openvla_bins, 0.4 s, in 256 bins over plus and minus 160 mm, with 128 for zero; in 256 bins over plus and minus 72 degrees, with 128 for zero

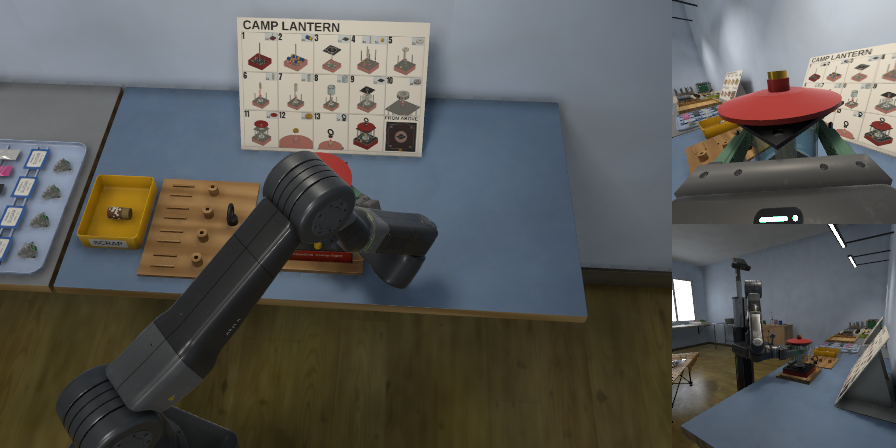R -33 -58 1479, -66 -59 47, 75 -53 39, 88. Camera 2067, -3 -60 -80

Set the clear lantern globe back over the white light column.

128 137 140 128 128 128 182
